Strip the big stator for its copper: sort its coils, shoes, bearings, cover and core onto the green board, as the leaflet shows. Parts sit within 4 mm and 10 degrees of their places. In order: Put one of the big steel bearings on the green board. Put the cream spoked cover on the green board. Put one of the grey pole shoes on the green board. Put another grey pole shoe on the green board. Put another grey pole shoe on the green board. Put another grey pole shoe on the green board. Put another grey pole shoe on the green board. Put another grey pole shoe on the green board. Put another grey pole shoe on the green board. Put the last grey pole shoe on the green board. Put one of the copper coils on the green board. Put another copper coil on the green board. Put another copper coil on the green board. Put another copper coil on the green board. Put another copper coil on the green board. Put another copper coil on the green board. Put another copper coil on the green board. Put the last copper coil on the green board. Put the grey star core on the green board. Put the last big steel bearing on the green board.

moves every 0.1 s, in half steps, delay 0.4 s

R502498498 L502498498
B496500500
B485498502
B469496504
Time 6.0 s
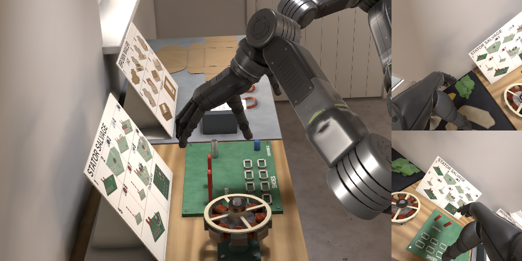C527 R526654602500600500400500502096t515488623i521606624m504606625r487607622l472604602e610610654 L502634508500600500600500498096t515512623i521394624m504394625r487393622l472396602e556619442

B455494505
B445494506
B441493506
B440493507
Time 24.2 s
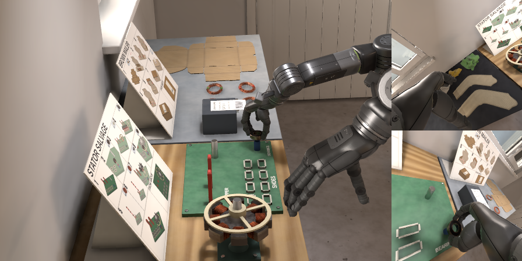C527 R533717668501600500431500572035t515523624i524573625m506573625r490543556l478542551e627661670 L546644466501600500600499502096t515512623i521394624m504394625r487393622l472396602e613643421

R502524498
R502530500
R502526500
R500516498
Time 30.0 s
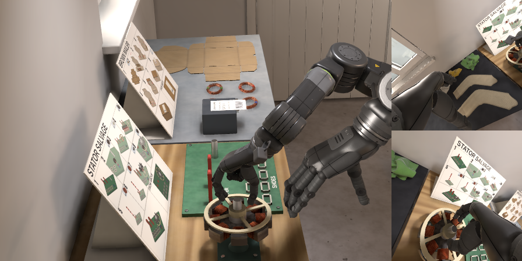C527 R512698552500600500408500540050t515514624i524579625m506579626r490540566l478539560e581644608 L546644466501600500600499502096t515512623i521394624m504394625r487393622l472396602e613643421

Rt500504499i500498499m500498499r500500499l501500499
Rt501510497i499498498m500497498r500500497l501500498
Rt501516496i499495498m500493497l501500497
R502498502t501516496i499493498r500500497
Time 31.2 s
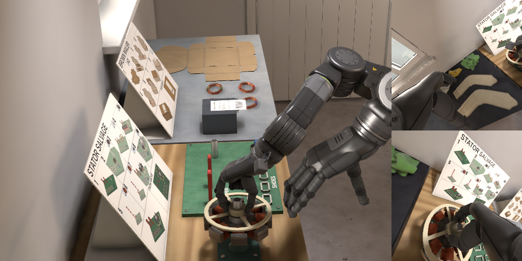C527 R512703552500600500408500540032t515523624i524570625m507570625r491540561l479539555e580646608 L546644466501600500600499502096t515512623i521394624m504394625r487393622l472396602e613643421

R501476518t501516496i499492498m500492498
R499482540r500501499l500501499
R495486568
R492496594t500513497i499494499m500493498r500501499
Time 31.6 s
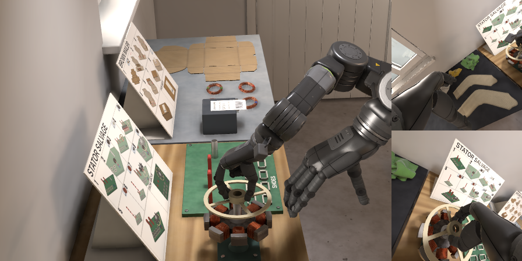C527 R512693552500600500408500540032t515523624i524570625m506570625r490541558l479541552e581642608 L546644466501600500600499502096t515512623i521394624m504394625r487393622l472396602e613643421

R491504614t500511498i500495499m499494498r500501499
R492508622e527510582
R490508622m500494498e530510577
R490506620i499495499
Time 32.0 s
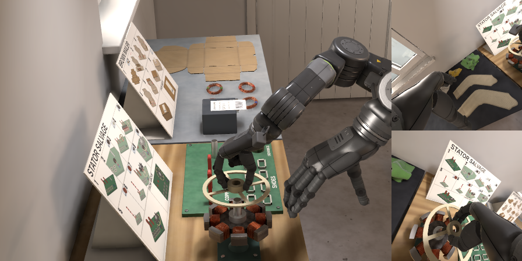C527 R512690558500600500408500540032t515523624i524570625m507570625r490542556l478542551e583641612 L546644466501600500600499502096t515512623i521394624m504394625r487393622l472396602e613643421

R490508620
R492508620
R492510622
R490508622
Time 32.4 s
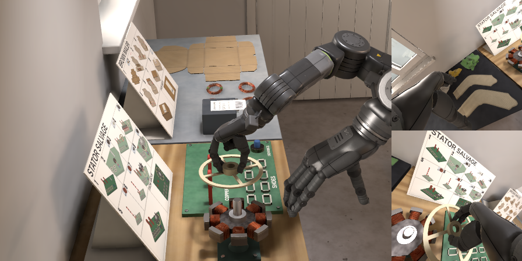C527 R509691580500600500408500540032t515523624i524570625m506570625r490543556l478542551e588642628 L546644466501600500600499502096t515512623i521394624m504394625r487393622l472396602e613643421

R490508620t500512497
R490506620
R490508620t500514497i499494499m500493498
R490508620t500512498i499495499e524516530
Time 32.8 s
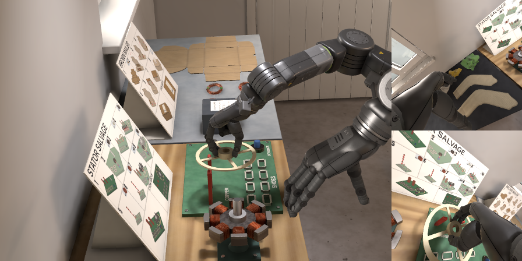C527 R507693603500600500408500540032t515523624i524570625m506570625r490543556l478542551e594646641 L546644466501600500600499502096t515512623i521394624m504394625r487393622l472396602e613643421

R491516614t501513497i499494499e520516524
R491526610t501515496i499493498m500492497
R492542602t501516496
R490556594m500491497
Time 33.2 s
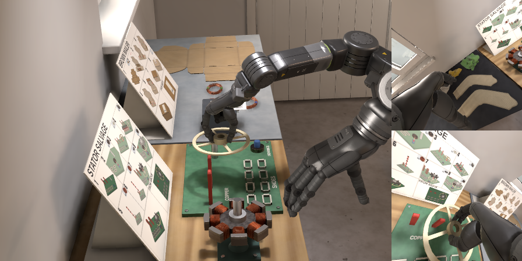C527 R505695626500600500408500540032t515523624i524570625m506570625r490543556l478542551e600651650 L546644466501600500600499502096t515512623i521394624m504394625r487393622l472396602e613643421

R492554576
R496540552
R498520528
R501506512t500511498i499496500m500494499
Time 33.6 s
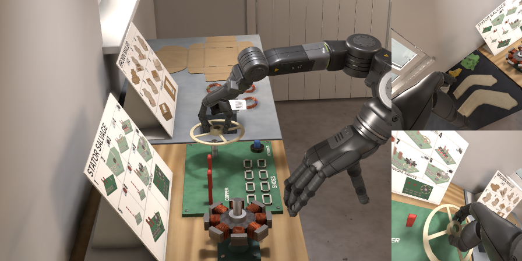C527 R503701647500600500408500540032t515523624i524570625m506570625r490543556l478542551e603655654 L546644466501600500600499502096t515512623i521394624m504394625r487393622l472396602e613643421

hold
Ri499495499m500494498
hold
hold
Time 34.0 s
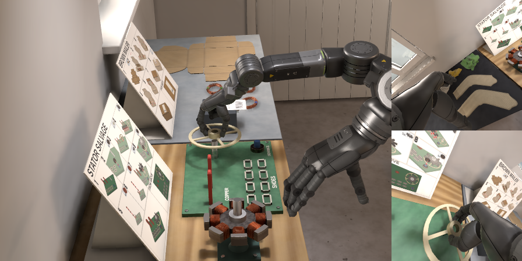C527 R502709658500600499408500540032t515523624i524570625m506570625r490543556l478542551e603660656 L546644466501600500600499502096t515512623i521394624m504394625r487393622l472396602e613643421

hold
R502496496
hold
hold
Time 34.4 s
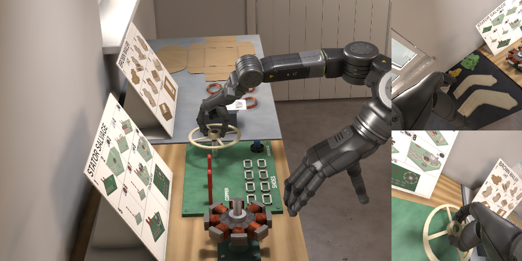C527 R501710659500600500408500540032t515523624i524570625m506570625r490543556l478542551e603660656 L546644466501600500600499502096t515512623i521394624m504394625r487393622l472396602e613643421

hold
R500504498500496500500
R498510498500492500500
R500518498
